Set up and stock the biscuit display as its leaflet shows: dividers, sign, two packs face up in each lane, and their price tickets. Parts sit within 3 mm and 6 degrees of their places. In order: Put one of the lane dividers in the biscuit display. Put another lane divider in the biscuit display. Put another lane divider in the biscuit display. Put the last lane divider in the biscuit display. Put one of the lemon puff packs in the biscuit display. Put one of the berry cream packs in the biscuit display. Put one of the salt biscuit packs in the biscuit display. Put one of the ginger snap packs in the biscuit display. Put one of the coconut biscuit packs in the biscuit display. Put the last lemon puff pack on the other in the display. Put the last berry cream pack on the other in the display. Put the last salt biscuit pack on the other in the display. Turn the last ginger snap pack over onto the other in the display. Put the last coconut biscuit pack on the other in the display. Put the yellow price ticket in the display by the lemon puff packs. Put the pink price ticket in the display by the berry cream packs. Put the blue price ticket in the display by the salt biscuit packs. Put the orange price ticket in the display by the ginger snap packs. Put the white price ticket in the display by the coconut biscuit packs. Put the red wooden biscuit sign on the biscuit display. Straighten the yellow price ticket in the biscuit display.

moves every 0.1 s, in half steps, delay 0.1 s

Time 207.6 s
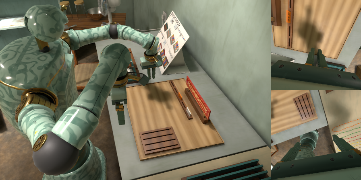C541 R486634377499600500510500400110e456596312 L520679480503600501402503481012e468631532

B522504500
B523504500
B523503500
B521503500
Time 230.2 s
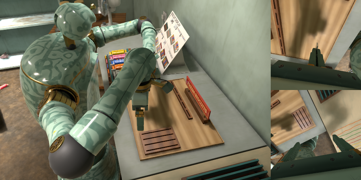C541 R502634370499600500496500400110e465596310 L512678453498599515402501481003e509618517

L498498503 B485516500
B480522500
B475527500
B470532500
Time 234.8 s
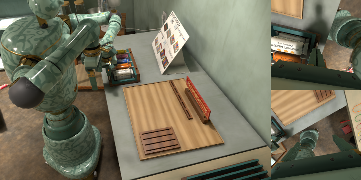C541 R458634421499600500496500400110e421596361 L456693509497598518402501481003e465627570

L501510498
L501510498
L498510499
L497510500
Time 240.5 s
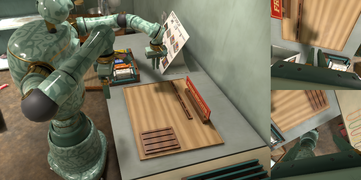C541 R473634407499600500496500400110e435596348 L526672492500600500402500481012e481624550

B524479500
B525478500
B525478500
B525478500
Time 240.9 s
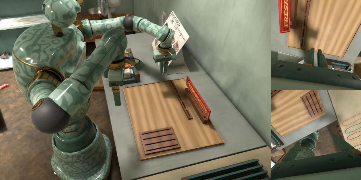C541 R484634398499600500496500400110e445596339 L537672482500600500402500481012e491623540

B525478501
B524479501
B523480500
B522481500
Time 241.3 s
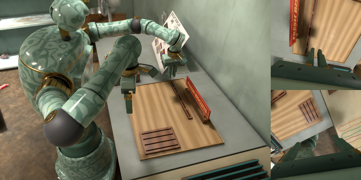C541 R494634388499600500496500400110e456596329 L547672472500600500402500480012e501623530

B520482501
B519483501
B517485500
B515487500
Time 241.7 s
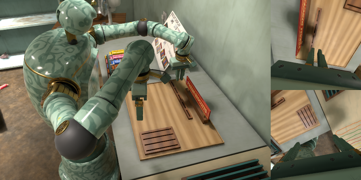C541 R503634380499600501497500400110e465596321 L555672465500600500402500480012e510623522

B513488500
B511491500
B508493500
B506495500
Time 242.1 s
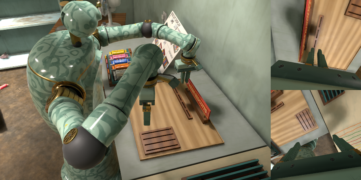C541 R508634375499600501497501400110e470596315 L561672460500600500402500480012e516623517

B503497500
hold
hold
hold
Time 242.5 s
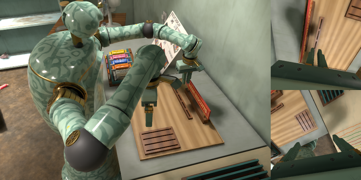C541 R509634374499600500497500400110e472596314 L562672459500600500402500480012e517623515

hold
hold
hold
L520498497
L545498494
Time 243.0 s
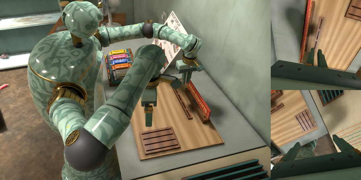C541 R509634374499600500497500400110e472596314 L562672459500600500402500480012e517623515

L562502491
L564508491
L550516493
L531522496
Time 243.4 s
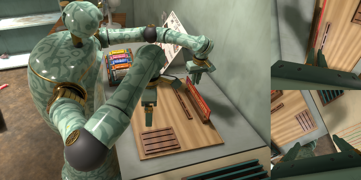C541 R509634374499600500497500400110e472596314 L575673457499600500402499480012e519624504

L516516499
hold
hold
hold
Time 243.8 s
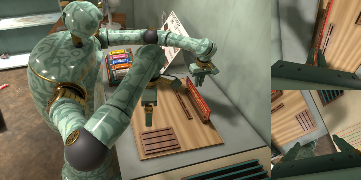C541 R509634374499600500497500400110e472596314 L578676457500600500402500480012e519626499

L492518504501500498512
L486538505
L489546504
L496542502
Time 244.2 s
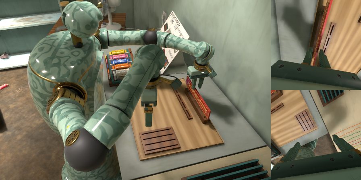C541 R509634374499600500497500400110e472596314 L576681457500600501402501480024e519629501

L498532499
L498522499
L497510500
L499502502
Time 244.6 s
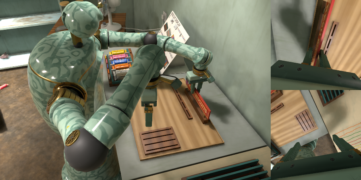C541 R509634374499600500497500400110e472596314 L576688457500600501402500480024e519633502

hold
hold
L500498500500500500476
hold
hold
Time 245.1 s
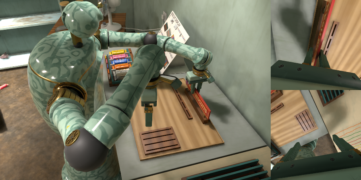C541 R509634374499600500497500400110e472596314 L576688457500600501402500480006e519633502

hold
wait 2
L497470500
L497440500
L495416506
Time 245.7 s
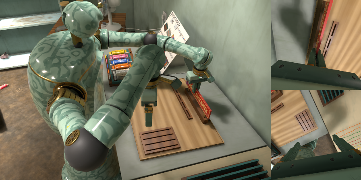C541 R509634374499600500497500400110e472596314 L576686457500600501402500480005e519632502

L487408518
L470420543
L456444569
L445468584
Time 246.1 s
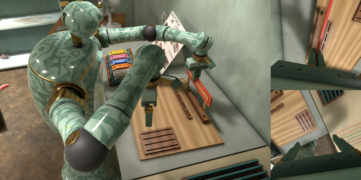C541 R509634374499600501497501400110e472596314 L573668462501600501402501480005e518623509

L440488590
L440498590
L440498590
L440498590
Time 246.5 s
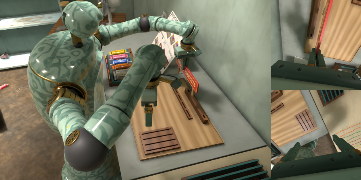C541 R509634374499600501497501400110e472596314 L561664480502600500402502480005e511621532

L440500590
L437500590
L437500590
L434500588
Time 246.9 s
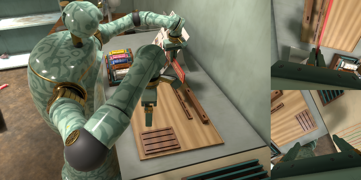C541 R509634374499600501497501400110e472596314 L548664500501600500402501480005e498621551

L434500585
L432500584
L429500582
L426500579
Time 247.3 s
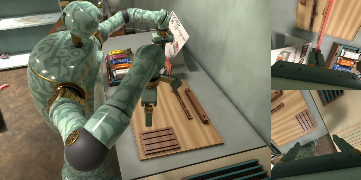C541 R509634374499600501497501400110e472596314 L534664518501600500402501480005e480623565

L423500577
L419500572
L416500569
L414500568
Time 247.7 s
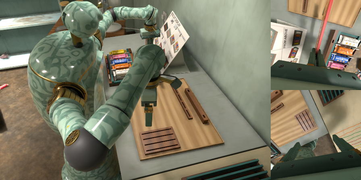C541 R509634374499600501497501400110e472596314 L517664535501600500402501480005e458624574

L415502564
L417506561
L426512555e400518493
L444518541500502500500
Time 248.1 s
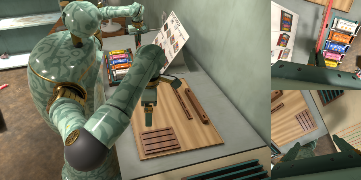C541 R509634374499600501497500400110e472596314 L499665548501600500402500480005e434625576

L466522525
L483516512
hold
hold
